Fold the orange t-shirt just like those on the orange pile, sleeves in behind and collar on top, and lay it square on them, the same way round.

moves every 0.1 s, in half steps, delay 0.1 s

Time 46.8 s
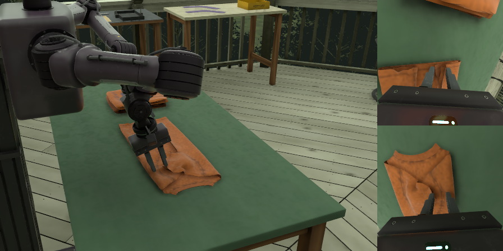C526 R480658508523597509411525463028e497562442 L465659600538591516584459535027e403565648

R471474488493500519500 L468472487494500518500
R483480496495498512500 L481480490496502511500
R494492500498496504500 L495492491
R505494503498492501500 L500496487501506502500
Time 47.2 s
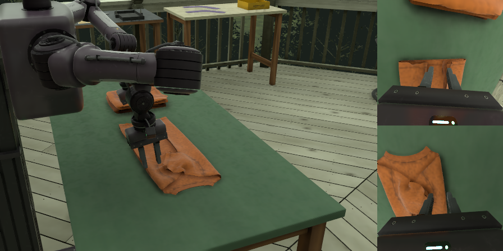C526 R475654506511599505409512461032e496559441 L460655597529595512588469536031e403562648

R510492505498488501500 L500494482503510503500
R512490508500484500500 L502492477504512502500
R515488511499480498500e501484504 L504490473504514502503
R516484513497478500500 L503488466504518502500e540486485
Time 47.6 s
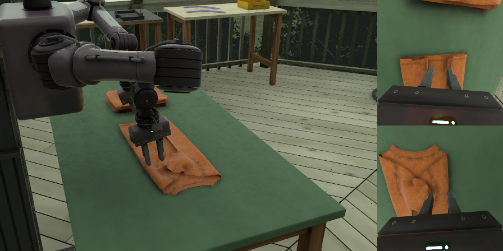C526 R478652508511599505413512452032e496558441 L460654593528595511591470528031e408561647

R519482513498476501503 L505486462504520502500
R520482514498472501500 L505486459505522503500
R524482516497470500500 L505486456505524503500
R525482518497468500500 L507486452505526503500
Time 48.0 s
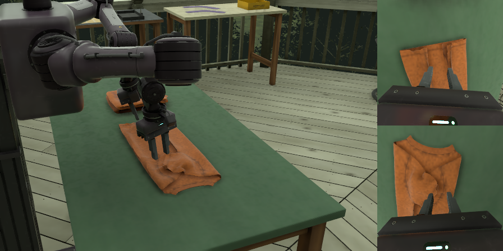C526 R483648512509599505427510433032e496554442 L462651584528596510595471510034e420558641

R524484519498466501505 L507486450507528505500e560474460
R527484519498464501500 L506486448507528505500e559468455
R527484519497464500500 L506484445507530505503e553470455
R528486521497464500500 L508484444507530505500e553466448
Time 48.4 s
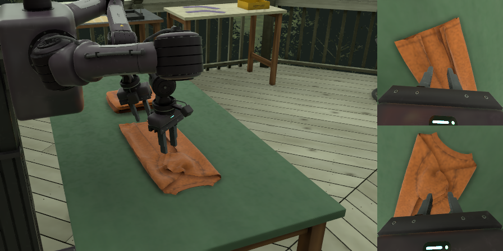C526 R489645516507600506444508417037e496553443 L464648574527596509596474490034e430553635

R528488521497462503500 L508488444507532505500e551458436
R528490521497462503500 L506490442507532505500e545466439
R528494521497462500503 L506490442507532505504
R528496521497464500500 L506490442507532505500
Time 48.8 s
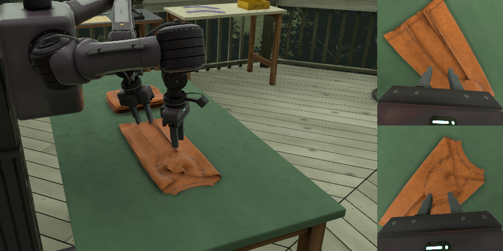C526 R495643520504600505470505405037e497550448 L466646561525597508592479466038e442545621

R527496519497464500504 L506492442507532505500
R527498519497464500500 L506494442507532505500
R525502518498466501500 L506496442507532505500
R523502518498468501500 L506498445505532503500
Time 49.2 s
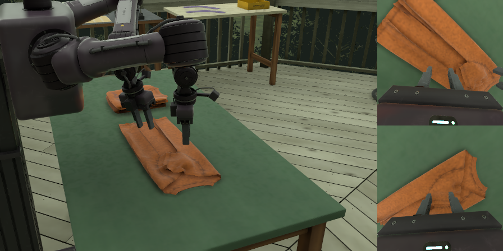C526 R502643525502600503498503400041e498549453 L468644548523597508581486443038e450544609

R523504518497470500500e505492530 L506498445505530503503
R521504516497472500500e503490531 L506498448507528505500
R519502516497474500503 L505500454507528505504
R516502513498476501500 L505500456505526503500e511494457
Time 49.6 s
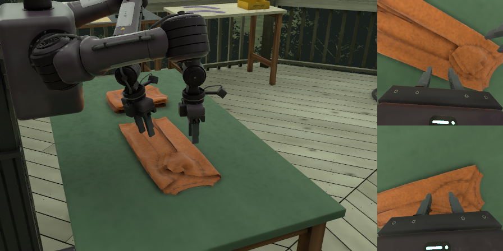C526 R507644528501600501521501402041e499547459 L470644537521597508566492425038e455544597

R513502512500480500500 L505500456504526502500
R512502511499484498500 L502500459504524502500
R509502508499486498500 L503500463504520502500
R505500506500490500500 L503500469503518503500
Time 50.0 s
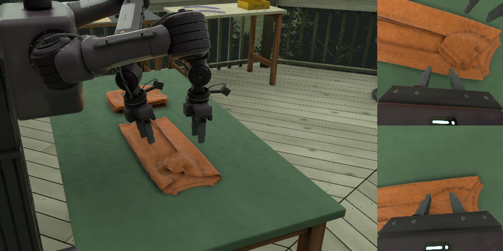C526 R511645531500600500535500406044e500547463 L471645527520598508551496414042e457543587

R501500504500494500500 L501502473503516503500
R500500503 L502502477503512500500
L501500483503510500500
L498498488501508502500
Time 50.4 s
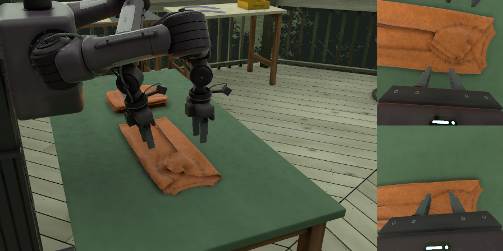C526 R512645531500600500539500408044e500547464 L472645521520598508541499409042e458543581

L498498494
L499500498500502500500
hold
hold
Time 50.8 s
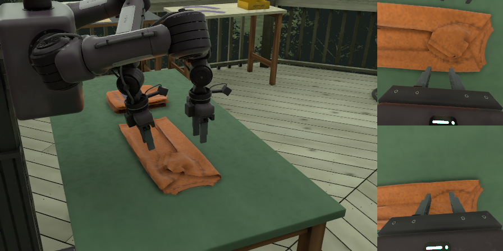C526 R512645531500600500539500408044e500547464 L472645520519598508538500408042e458543579

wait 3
R498498504 L497498503
R500498506 L495498504
hold
hold
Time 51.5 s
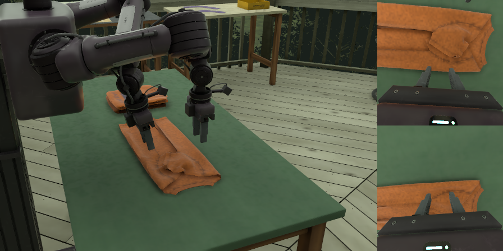C526 R512645532500600500538500408044e500547464 L472645520519598508538500408042e458543579

hold
B500499500
B500491500
B500478500
B501465500
